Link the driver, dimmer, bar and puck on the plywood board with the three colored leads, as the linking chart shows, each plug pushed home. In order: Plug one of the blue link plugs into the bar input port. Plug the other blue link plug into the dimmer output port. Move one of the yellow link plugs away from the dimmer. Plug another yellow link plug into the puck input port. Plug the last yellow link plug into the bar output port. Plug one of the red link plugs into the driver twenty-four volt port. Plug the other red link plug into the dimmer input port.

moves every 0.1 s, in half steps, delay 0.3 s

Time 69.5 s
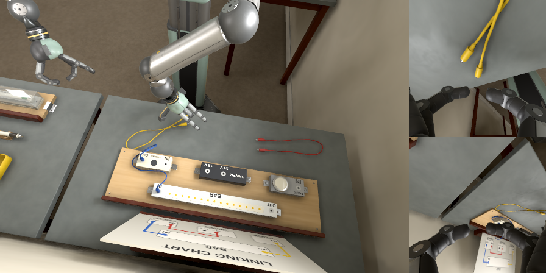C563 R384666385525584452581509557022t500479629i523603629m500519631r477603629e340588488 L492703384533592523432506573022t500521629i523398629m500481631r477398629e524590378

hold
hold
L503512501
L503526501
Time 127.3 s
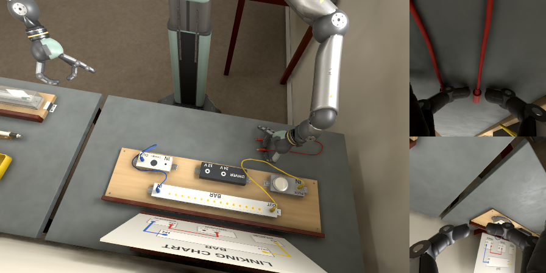C563 R384666385525584452581509557022t500479629i523603629m500519631r477603629e340588488 L577716347459591505500506400016t500518627i523396627m500484630r477397629e605611407

Lt500498502m500504501
Lt500498502m500504500
Lt500497502m500505500
Lt500502502m500501500
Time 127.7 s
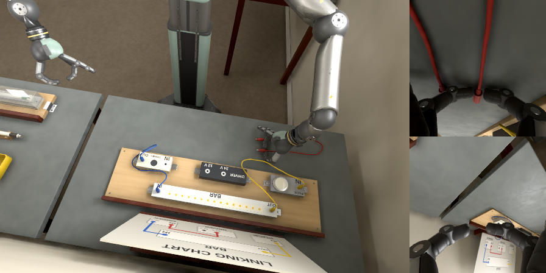C563 R384666385525584452581509557022t500479629i523603629m500519631r477603629e340588488 L577716347459591505500506400009t500516627i523396628m500489630r477397629e605611407

Lt500497499i500503503m500507496r500502502
Lt500493497i500506505m500513492r500505504
Lt500490495i500508507m500517488r500506505
L503510508i500507506m500516489r500506505
Lt500489496i500506505m500517490r500506505
Li500506505r500506505
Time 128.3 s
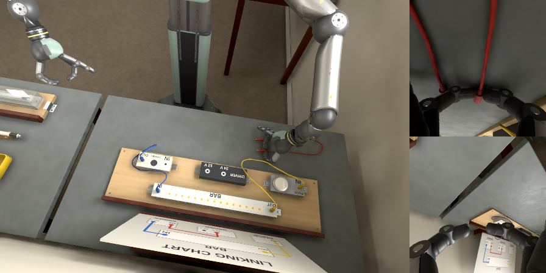C563 R384666385525584452581509557022t500479629i523603629m500519631r477603629e340588488 L577717347460591506500506400006t500516626i523396628m500491629r477402633e604611407

Lt500490497m500514492r500507505
L502506506m500515491
L502500506
L502490506t500489496i500506505r500502501
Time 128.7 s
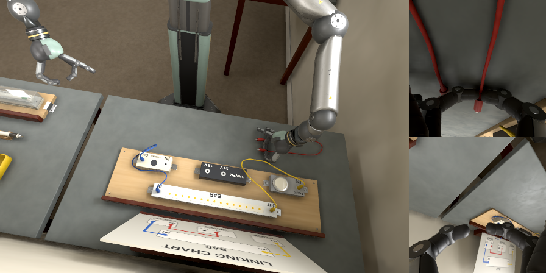C563 R384666385525584452581509557022t500479629i523603629m500519631r477603629e340588488 L577717347460591507500507400001t500513626i523397629m500495628r477408638e604611406

L500482504t500489495i500506505m500516490r500503501
L500478500i500506505m500517489r500503502
L501474502t500492496i500506505m500513492r500505503
L499474503t500495498i500507505m500508496r500505503
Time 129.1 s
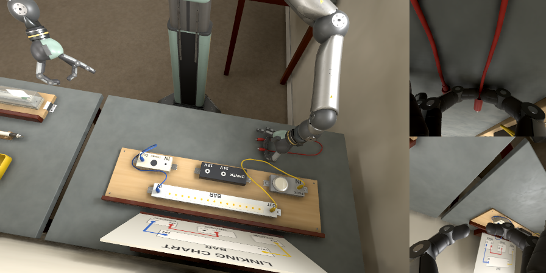C563 R384666385525584452581509557022t500479629i523603629m500519631r477603629e340588488 L578715348460591507500507400000t500512627i523401632m500494629r477412640e606610408

L499484503i500507505r500502501
Li500507504r500501500
Li500506504m500509495
Li500505503r500501500
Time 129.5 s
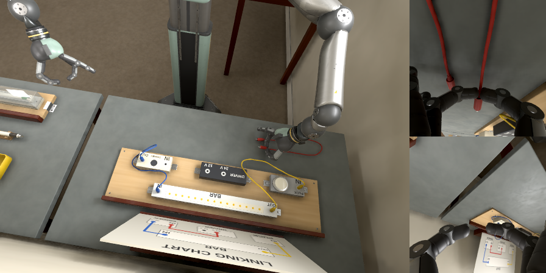C563 R384666385525584452581509557022t500479629i523603629m500519631r477603629e340588488 L578710348459591506500507400001t500513628i523409639m500494630r477417643e607608409

L499496503t500493497i500504502m500511494r500502501
L499482503t500490495i500501500m500515490r500503501
L497468502500498500500t500489494i500501501m500516489r500503501
L491456504502490503500i500503501r500503501
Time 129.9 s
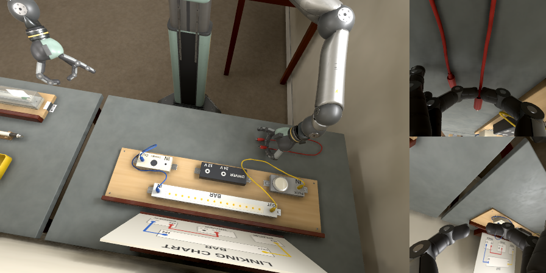C563 R384666385525584452581509557022t500479629i523603629m500519631r477603629e340588488 L577710348459591506500507400001t500513628i523415642m500494630r477418643e607608409

L484450505504480507500i500503501
L480454506511462514500i500501500m500517489
L477460505517444522500i500502501
L473464503522434526500t500489493i500503501m500518488
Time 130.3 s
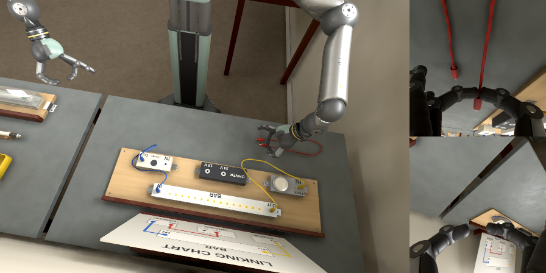C563 R384666385525584452581509557022t500479629i523603629m500519631r477603629e340588488 L576703348458590505505508400000t500512628i523418644m500494630r477422645e611604412

L471468502527432530500t500486492m500521485
L469474501531434533500t500484490m500524482
L467478497534434535500t500482488m500526478
L463480495538436537500t500481486m500529475
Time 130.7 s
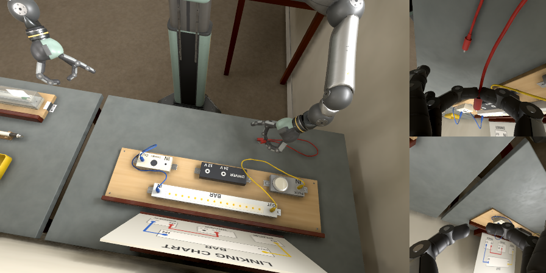C563 R384666385525584452581509557022t500479629i523603629m500519631r477603629e340588488 L569694348441581494548529417000t500512628i523422645m500494630r477422645e617604422

L463482495541440538500t500479484m500531471
L463484491543442537500
L462486489544444538500m500531472e505510518
L462488486546446542500m500531471
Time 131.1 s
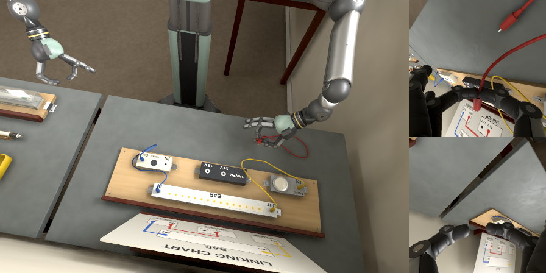C563 R384666385525584452581509557022t500479629i523603629m500519631r477603629e340588488 L562690347429568484566559454000t500511628i523422645m500494630r477422645e620606428

L463490483549448542500
L462494482550452541500
L463494479551454543500
L465496475553456545500
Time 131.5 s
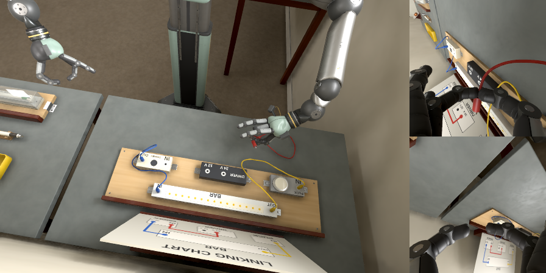C563 R384666385525584452581509557022t500479629i523603629m500519631r477603629e340588488 L554687343420553473554584506000t500510628i523422645m500495630r477422645e621610432

L465498475555456545500
L465498472555458545500
L467500471554462546500
L468502468553464549500
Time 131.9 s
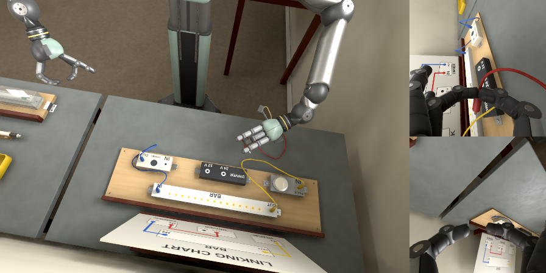C563 R384666385525584452581509557022t500479629i523603629m500519631r477603629e340588488 L544686337416537461509581558000t500510628i523422645m500495630r477422645e618619433

L470504465554466551500
L470506465555468552500
L472510463554472551500
L476512463542478542500
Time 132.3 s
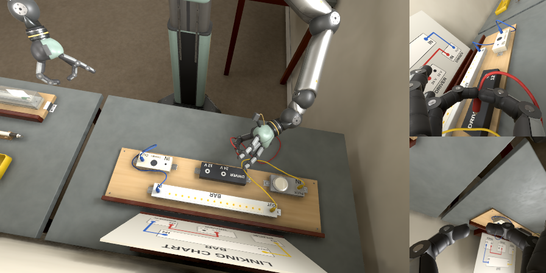C563 R384666385525584452581509557022t500479629i523603629m500519631r477603629e340588488 L537686329417525451465546582000t500510628i523422645m500495630r477422645e612631434

L479514464529484531500
L482516469518490517500
L487516473508496509500t500482487i500502501m500529475r500502501
L493516481t500485490i500506502m500525481r500506502
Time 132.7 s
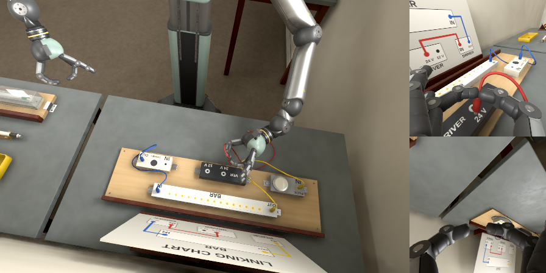C563 R384666385525584452581509557022t500479629i523603629m500519631r477603629e340588488 L532688321419516444444506582000t500510628i523422645m500495630r477422645e602643432

L496514491t500488493i500506503m500520486r500507503
L501508497t500490494i500502501m500518488r500503501
Li500498500r500498500
hold
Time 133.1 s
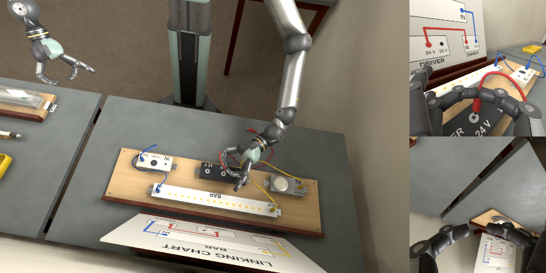C563 R384666385525584452581509557022t500479629i523603629m500519631r477603629e340588488 L530692315420515442442497581000t500510628i523425646m500495631r477425646e596645427

Lt500489493i500497499r500497499
hold
hold
hold
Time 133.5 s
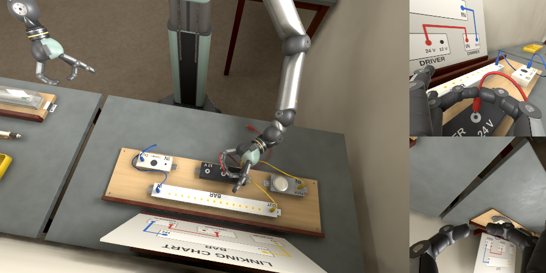C563 R384666385525584452581509557022t500479629i523603629m500519631r477603629e340588488 L530693315420515442441498581000t500511629i523424646m500494632r477425646e596645427

L503498501i500499499r500499499
hold
hold
hold
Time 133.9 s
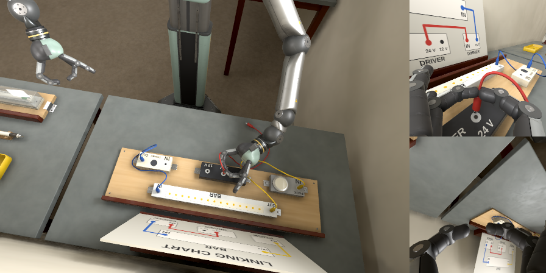C563 R384666385525584452581509557022t500479629i523603629m500519631r477603629e340588488 L530693315420515442441498581000t500510629i523423646m500494632r477424646e596645427

hold
hold
hold
hold
